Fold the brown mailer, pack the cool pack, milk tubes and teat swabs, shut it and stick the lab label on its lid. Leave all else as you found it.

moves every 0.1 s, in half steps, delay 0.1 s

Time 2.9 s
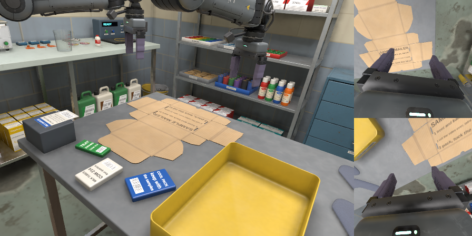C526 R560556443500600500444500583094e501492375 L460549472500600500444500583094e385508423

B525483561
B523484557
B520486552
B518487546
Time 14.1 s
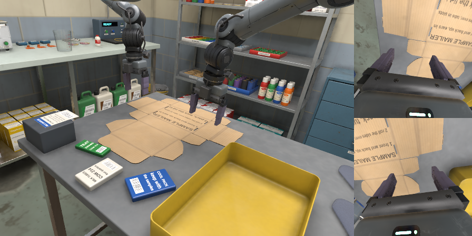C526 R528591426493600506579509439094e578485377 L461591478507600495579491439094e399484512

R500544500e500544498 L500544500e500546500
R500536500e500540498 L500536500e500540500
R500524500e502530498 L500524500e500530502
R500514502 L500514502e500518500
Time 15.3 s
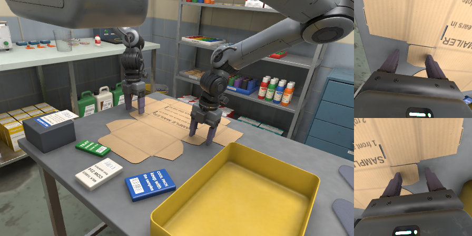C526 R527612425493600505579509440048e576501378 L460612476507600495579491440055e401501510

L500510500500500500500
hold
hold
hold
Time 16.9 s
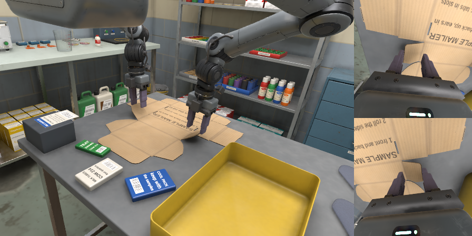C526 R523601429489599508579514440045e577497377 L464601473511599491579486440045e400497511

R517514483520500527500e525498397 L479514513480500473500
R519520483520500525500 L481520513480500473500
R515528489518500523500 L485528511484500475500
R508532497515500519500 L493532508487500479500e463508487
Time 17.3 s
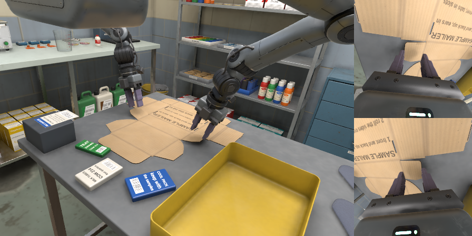C526 R526606426470593522574537444045e580498358 L461606475529593478574464444045e381498508

R496520506507500511500 L506520496493500487500e492508495
R483502515 L519502489
R479482519 L523484485
R477470516 L523470484
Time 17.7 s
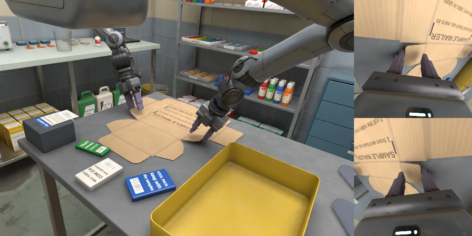C526 R524607427466591525572542445045e580500358 L463608474534591475572458445045e381500508

R473466520 L528466478
R466466524 L532466476
R462472528 L538470472
R458480531 L542480469
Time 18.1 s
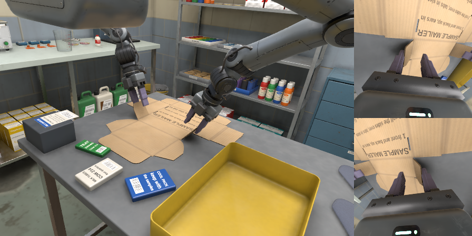C526 R517599433466591525572542445045e580499363 L470599468534591475572458445045e386499509

R456494531e489508547 L544494467
R456506533e485514549 L544506467
R458520531e481522547 L542520469
R464530526e479528539 L536530472
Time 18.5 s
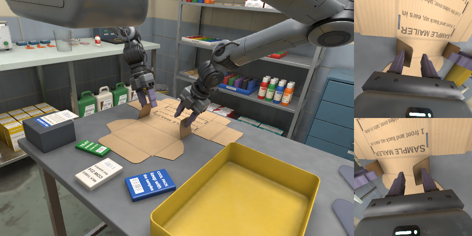C526 R507600440466591525572542445045e576502374 L480600461533591475572458445045e397502509

R473536518e482526529 L525536480
R481536513e485522521 L517536487
R489528507 L511530493
R494516504 L506516494
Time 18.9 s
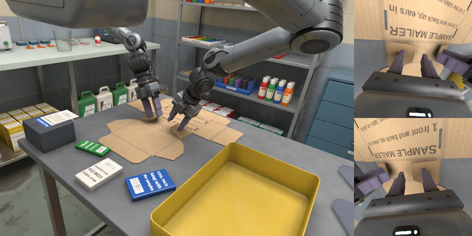C526 R503607443466591525572542445045e573507379 L484607458533591475572458445045e403507508

R496480504 L506478496
R496444506 L506444496
R503422508500500498500 L506422504500500502500e501456516
R517422511496500496500 L505422520504500506500e509446519
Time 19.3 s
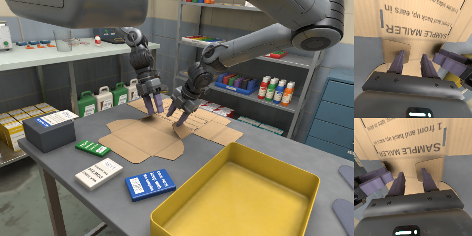C526 R503597444467591525573541445045e575502380 L484598458533591475572459445045e403502510

R556446526493500491500 L510444563507500511500
R594472536489500485500 L507472601509500515500
R609492523487500483500 L491492612511500517500
R608504499487500483500e508466499 L467504604513500517500
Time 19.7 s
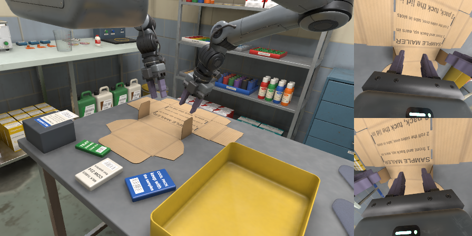C526 R520590450476595518576530442045e577493382 L485590476524595482576470442045e405493512

R610516475487500483500e511474485 L443516596513500517500
R611524463489500483500e512482477 L432524594513500517500
R609534453489500485500 L422534591511500515500
R606542447491500487500 L418542585509500513500
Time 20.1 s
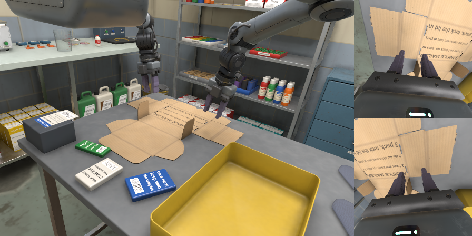C526 R544595442487599509579516440045e579489377 L472594497512599490579484440045e399490513

R590548448493500489500 L423548571507500511500
R571544455495500492500 L438544556506500506500e480502499
R542526473 L464526532504500504500e488500499
R515508493 L487508511e496498500
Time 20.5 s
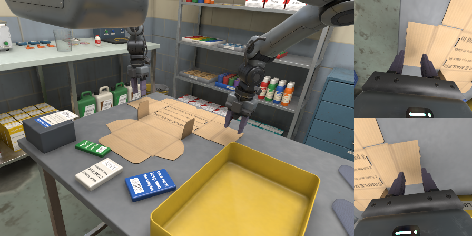C526 R559603433493600505579509440045e580491372 L459603509507600494579491440045e394490513

hold
hold
hold
hold
R500526502 L504526502
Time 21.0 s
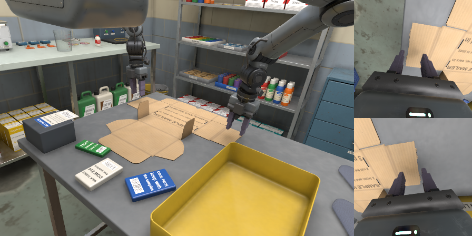C526 R560603433493600505579509440045e580491371 L458603509507600495579491440045e394490512

R500552502500502500500 L506550504500502500500
R498548500 L504548502
R496528504 L506528498
R487514511 L515514491
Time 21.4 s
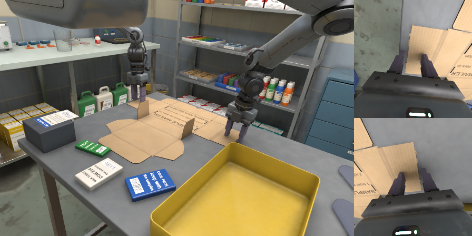C526 R559612433493600505579509439045e578496374 L459612510506600494579492439045e398495512

R481506515 L521504487
R479498515 L521498485
R483490511e502488504 L509488493
R487478509504498504500e504486498 L509478493
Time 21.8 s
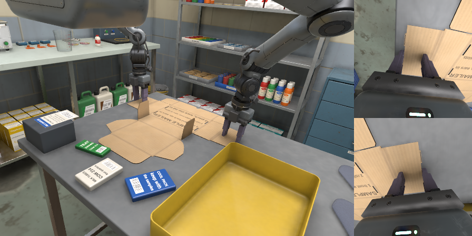C526 R557612434494600504579507439047e578496376 L461611508505600496579493439047e400495512

R489468511e507482490 L513470491496500494500
R485464513505500508500 L519464489495500492500
R479460517507500511500 L521460485493502489500
R475460520511498515500 L527460480489502485500
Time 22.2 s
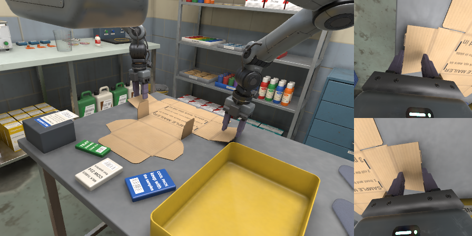C526 R557605435492600506579510439047e579493374 L462605508507600494579491440048e398493512

R468462526515498519500 L534460476487500481500
R462468530517500521506 L538468470485500479506
R462480530517500521500 L538482470485502479500
R485510511506498506500 L513512489495502492500
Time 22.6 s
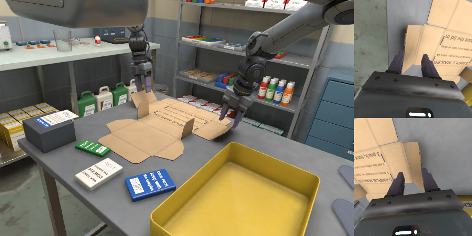C526 R552597439481597513577523440047e581490368 L467596504518597486578478441047e392490512

R515538491495498492500 L483540511505502508500
R527554480491498485500 L470554522511502515500
R531546480491500485500 L472548524511502513500
R526510500495500490500 L492510526507500509500
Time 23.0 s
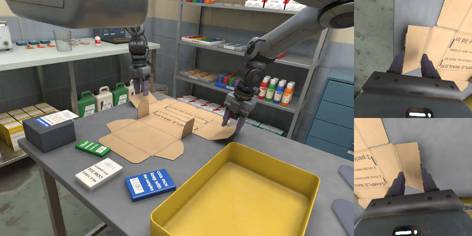C526 R557604435490599507579512440044e580492371 L462604508509599493579488439044e395492512

R522474526 L516474527
R514470559e491482544 L552470530
R505486578 L572486527e570492503
R496498590 L587496524
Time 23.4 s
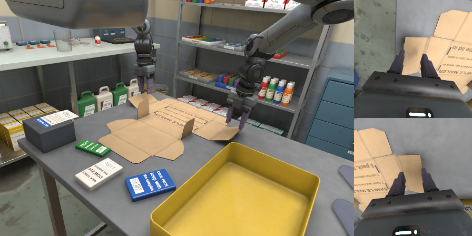C526 R560601445493600505579509439044e577490381 L471601514507600495579491439044e405491513

R492500596 L593500520
R490510588 L587510514
R489516573 L573516511
R491512542500500500500 L544512505
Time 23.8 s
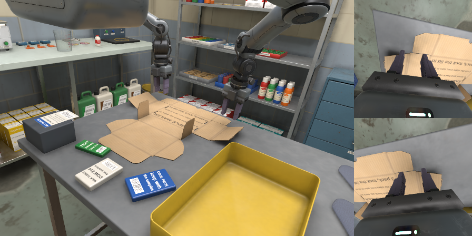C526 R559603464493600505579509439044e568494398 L490603517506600495579492439044e424494509

R497504514 L514504501
hold
hold
R500526500 L498528500
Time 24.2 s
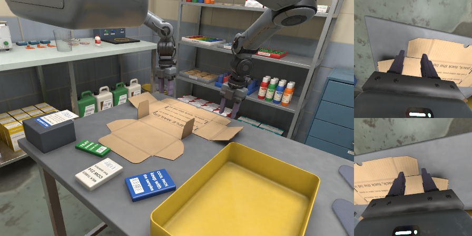C526 R558603466493600505579509439044e567494400 L491603517507600495579492439044e426494509

R500550500 L498552500
R496550498 L498548494
R496530502 L504528496
R489514511 L515514493
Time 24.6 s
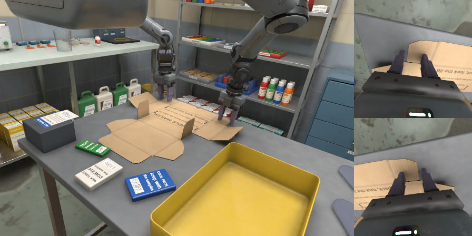C526 R558612466493600505579509439044e564500402 L492612517506600495579492439044e428500506

R481506517 L519504487
R481498519502498502500 L521498487
R485490511 L511490491
R487480509 L509478493
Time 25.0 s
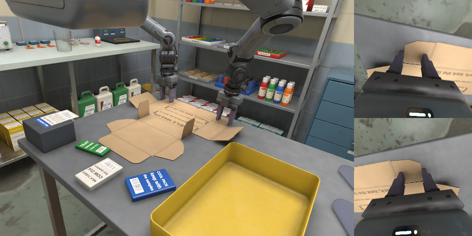C526 R557611468494600504579507439046e562500404 L493612516505600496579493440046e430500505

R487472511 L515470491
R485466513 L519468489
R479466515504498504500 L521466485496500496500
R477468516506498506500 L523468484494500494500
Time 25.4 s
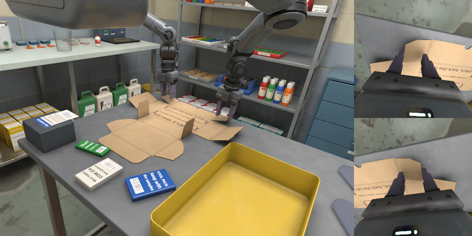C526 R555605469494600504579507439047e564496403 L494605515505600496580493440047e429496507

R479474515507500511500 L521472483493502489500
R494486504513500517500 L504486494487502483500
R509500491516498523500 L487502507482500477500
R517514485520498527500 L479516513480500473500
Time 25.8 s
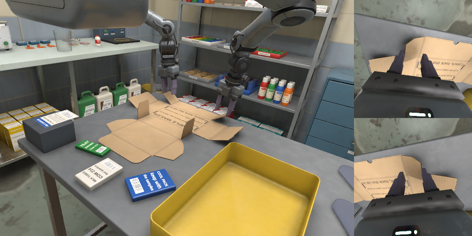C526 R554601470486599510578517440044e567495400 L496601514513599490578483440044e426494508

R519520485520500527500 L481520515482500473500
R515528489518500523500 L485528511484500477500
R508532495515500517500 L494532506485500481500
R494520506507500511500 L506520494491500487500
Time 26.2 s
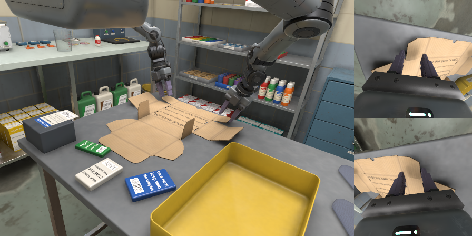C526 R558608467468592524573540445044e572502388 L492608517531592475573460444044e413501509

R481502515 L519500487
R477482520 L523482485
R479470519 L523472484
R473464520e501478508 L528466478
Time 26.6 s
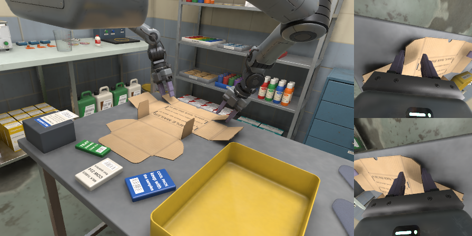C526 R554606470466591525572542445044e571502389 L495606514533591474572458445044e413502509

R468466522e499480512 L534464476
R462472528e493490518 L538470472
R458480531e488496523 L540482469
R454494531e482504529 L544494467
